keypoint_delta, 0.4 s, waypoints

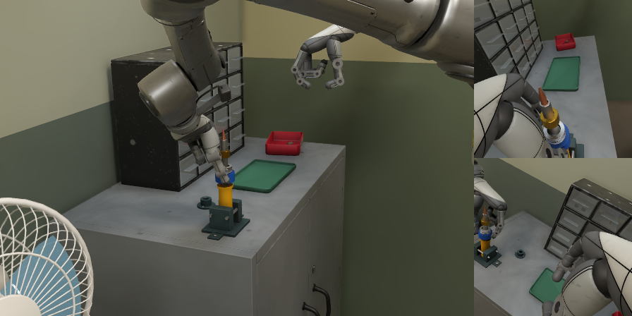R 170 225 1217, -5 97 -23, -97 0 23, 16, tips 16 28 122, 18 74 124, 7 47 80, -11 43 71. L -32 352 1035, 39 92 3, 8 0 -100, 20, tips 14 -25 134, 18 -73 135, 7 -49 67, -11 -47 60. Base. Camera 1364, -1 30 95, 100 2 0

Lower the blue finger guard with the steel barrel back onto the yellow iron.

R500500500t500500500i500499500m500500499r500500500 L500503510494499495507499466t496488497i500510497m500500500r500501500 B500500500
